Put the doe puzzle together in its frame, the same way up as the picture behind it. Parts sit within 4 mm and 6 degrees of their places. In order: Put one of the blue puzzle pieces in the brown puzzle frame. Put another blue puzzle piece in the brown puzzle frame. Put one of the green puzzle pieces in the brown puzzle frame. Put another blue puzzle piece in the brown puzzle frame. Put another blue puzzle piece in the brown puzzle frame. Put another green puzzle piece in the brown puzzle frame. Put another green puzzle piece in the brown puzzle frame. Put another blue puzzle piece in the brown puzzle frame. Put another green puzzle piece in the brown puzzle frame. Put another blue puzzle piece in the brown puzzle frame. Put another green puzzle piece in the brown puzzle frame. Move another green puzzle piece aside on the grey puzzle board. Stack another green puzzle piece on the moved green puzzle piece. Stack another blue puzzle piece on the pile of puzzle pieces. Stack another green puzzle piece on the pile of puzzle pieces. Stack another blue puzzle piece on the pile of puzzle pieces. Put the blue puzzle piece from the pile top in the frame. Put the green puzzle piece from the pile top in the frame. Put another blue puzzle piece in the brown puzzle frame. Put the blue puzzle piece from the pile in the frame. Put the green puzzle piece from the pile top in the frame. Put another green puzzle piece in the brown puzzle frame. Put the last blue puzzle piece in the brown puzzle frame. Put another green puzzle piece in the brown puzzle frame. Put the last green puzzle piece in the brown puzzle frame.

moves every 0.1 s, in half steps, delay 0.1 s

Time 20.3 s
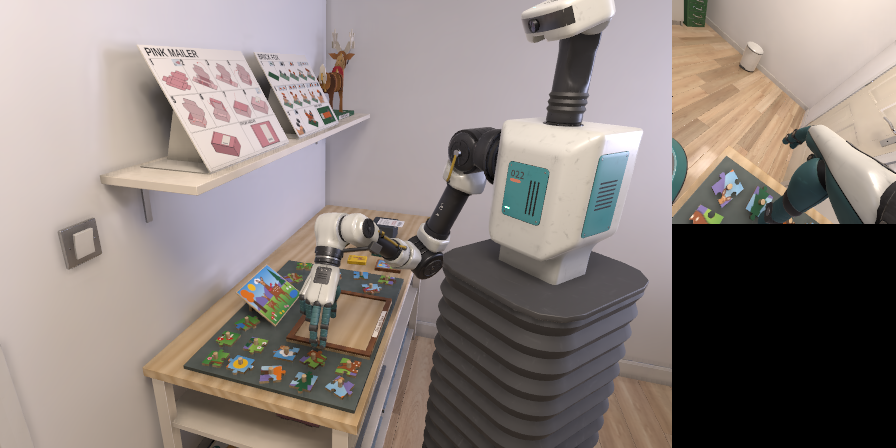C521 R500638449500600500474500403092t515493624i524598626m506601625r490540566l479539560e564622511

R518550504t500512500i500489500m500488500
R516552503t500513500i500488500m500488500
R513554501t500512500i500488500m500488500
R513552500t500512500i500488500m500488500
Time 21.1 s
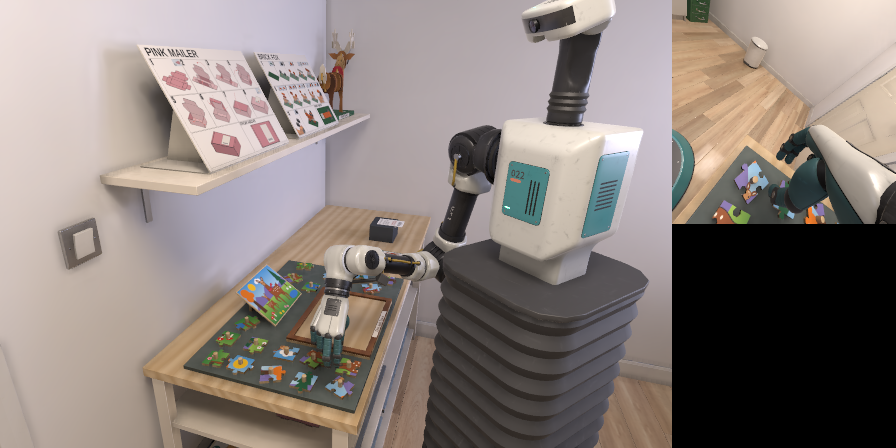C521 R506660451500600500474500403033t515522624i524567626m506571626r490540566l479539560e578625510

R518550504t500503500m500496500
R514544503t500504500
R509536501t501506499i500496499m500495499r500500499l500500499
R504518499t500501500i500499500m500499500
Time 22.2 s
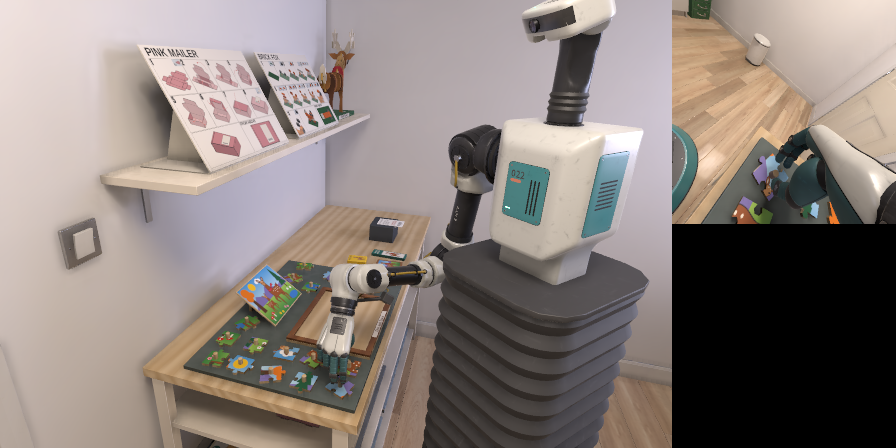C521 R509671452500600500474500404021t515529624i524565625m506565625r490540566l479539559e584625509

R497510499t500505500i500495500m500495500
R495520498
R497524497i500495500m500494500
R499518498t500504500i500495500m500494500
R502510499t500504500i500495500m500495500
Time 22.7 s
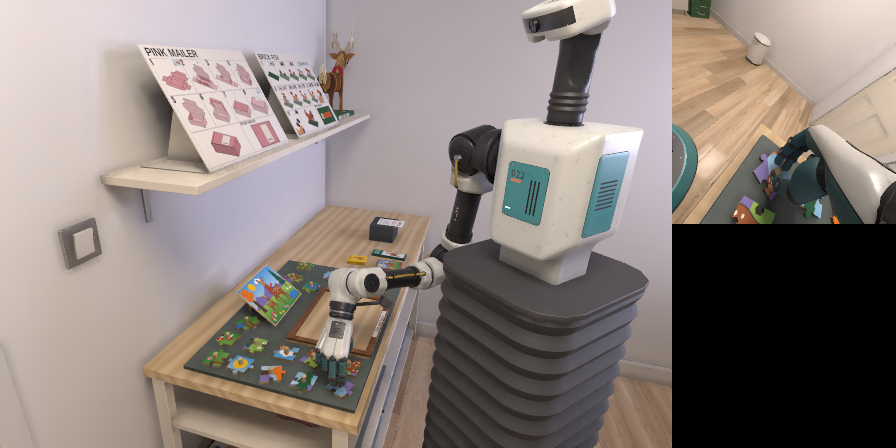C521 R508675452500600500474500403012t515533624i524560625m506560626r490540566l479539559e584626508

R501504497i500494500m500494500
R501500497t500499500i500494500m500494500
Rt501503499i499498499m500498499
Rt501507498i499498498m500499498r500501498l500500498
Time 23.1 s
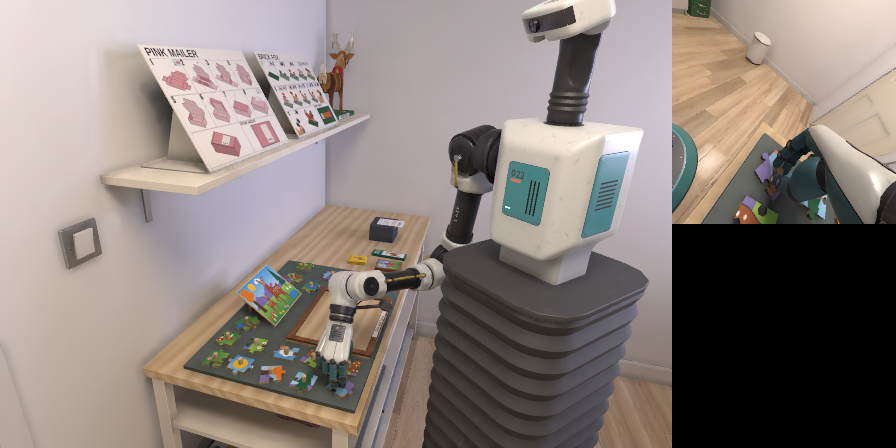C521 R508676452500600500474500404005t515534625i524555626m506554626r490540566l479539559e584626507

Rr500500497
Rr500500497l501500497
R500494500t500505499r500500497
R500474500r500500497l501501498
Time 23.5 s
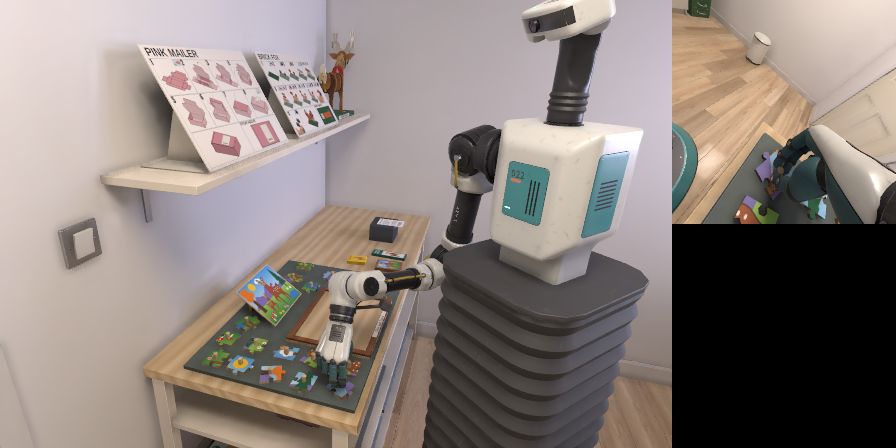C521 R508676452500600500474500404004t515536624i524556625m506555625r490540563l479539557e584626507

R499452509500504500500
R495442538500520500500r500501498l500501498
R493450573500538500500
R490470600500556500500
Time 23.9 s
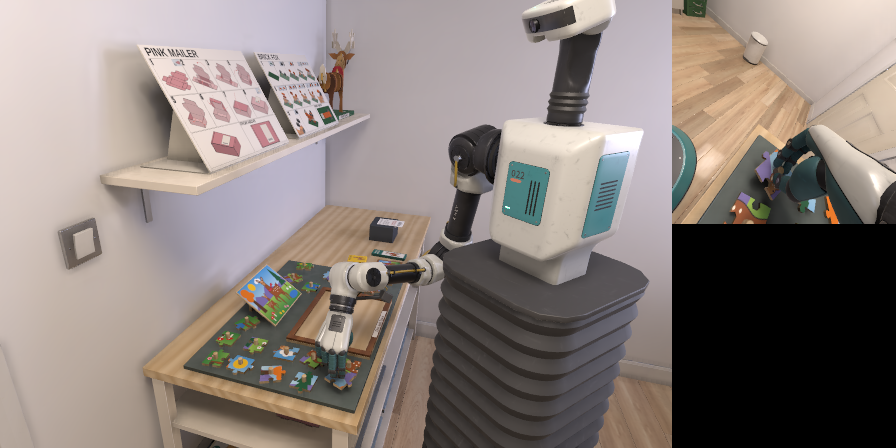C521 R508669455500600500469500405004t515536624i524556625m506555625r490540560l479540555e584624513

R488486609500566500500
R488496609500570500500
R489498607500570500500
R488498600500568500500
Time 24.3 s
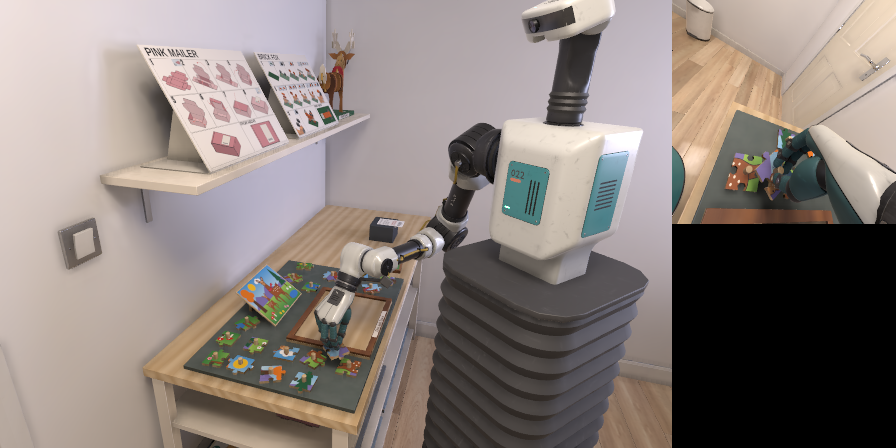C521 R505666476501600500433501426004t515536624i524556625m506555625r490541560l479541554e586611538

R487498597501566502500
R488500594501562502500
R489500592503560501500
R488502588502554499500
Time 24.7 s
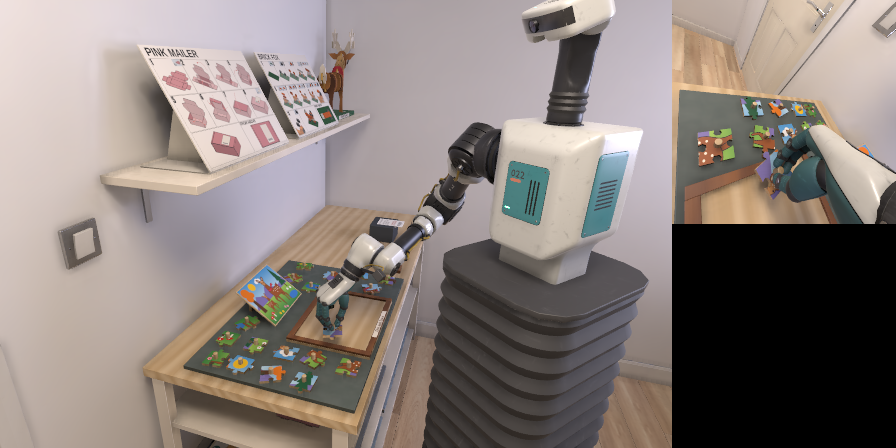C521 R503665496500600499408500462004t515536624i524556625m506555625r490541560l479541554e586596554

R488506577501544502500
R492520552501526502500
R497532527
R500528504
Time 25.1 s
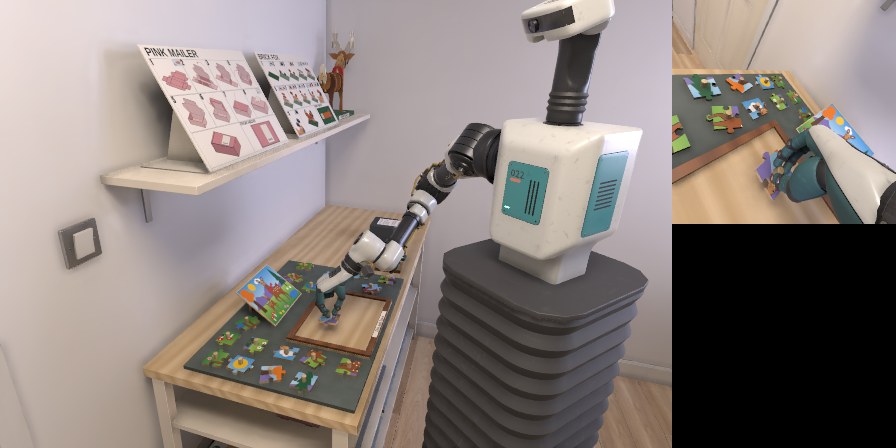C521 R501667511500600500401500490004t515536624i524556625m506555625r490541560l479541554e582585561

R499516498
hold
R499500498
hold
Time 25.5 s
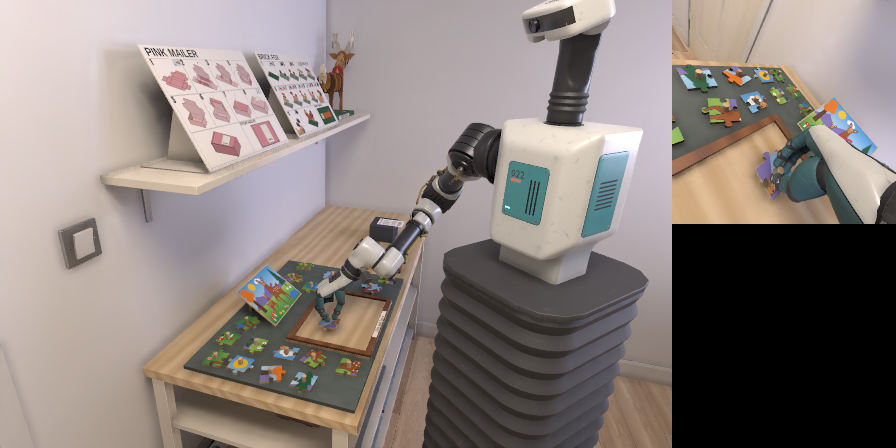C521 R501672512500600500400500491004t515536624i524556625m506555625r490541560l479541554e586591558

hold
hold
R499498498501500497500
R499500498504498494500
R497502499504496494500
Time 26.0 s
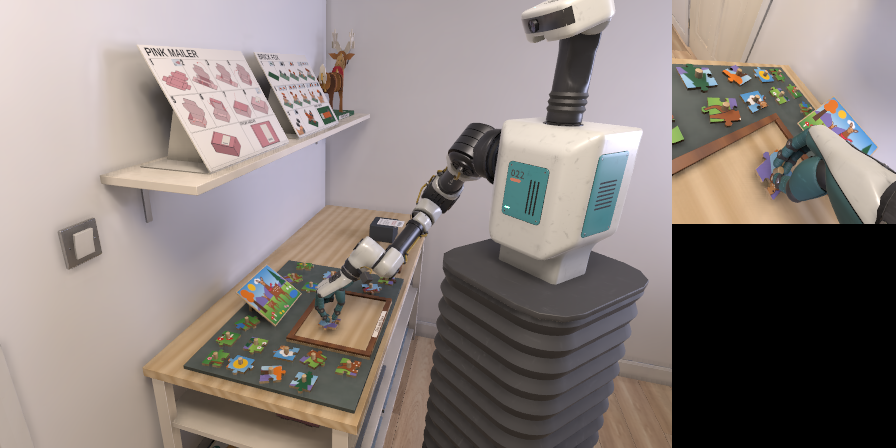C521 R501672512500600500400500491004t515536624i524556625m506555625r490541560l479541554e586591558

R497504499503498497500
R499504498
R501504497
R499504498
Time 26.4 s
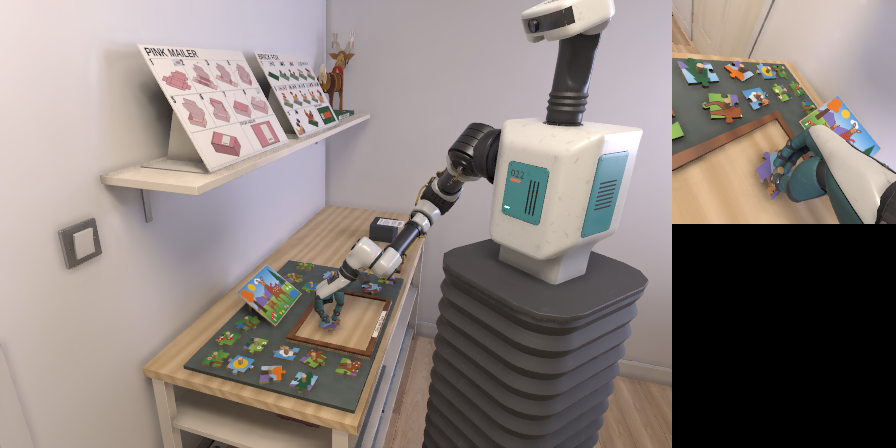C521 R501673513503600502401503490004t515536624i524556625m506555625r490541560l479541554e585592557

R499506496
R499506496
R499504496
hold
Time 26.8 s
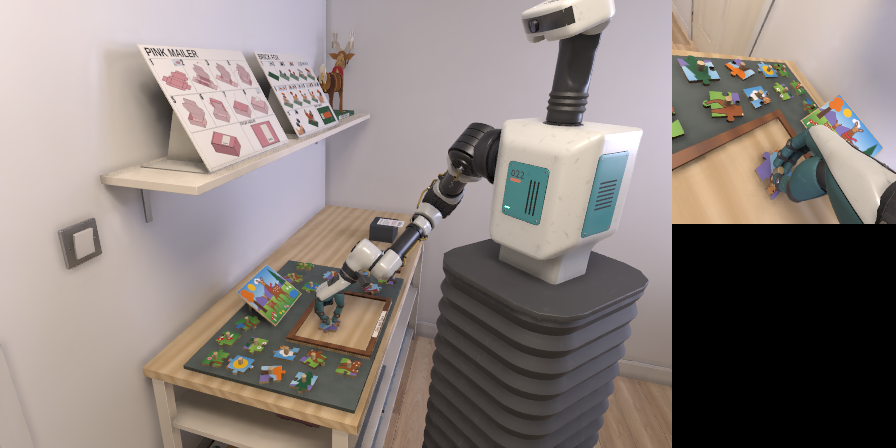C521 R501674513503600502401503490004t515536624i524556625m506555625r490541560l479541554e586594555

R499500498
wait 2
Rt500503499i500499500m500499500
Rt500501500i500501500m500500501
Rt500498500i500502500m500502500
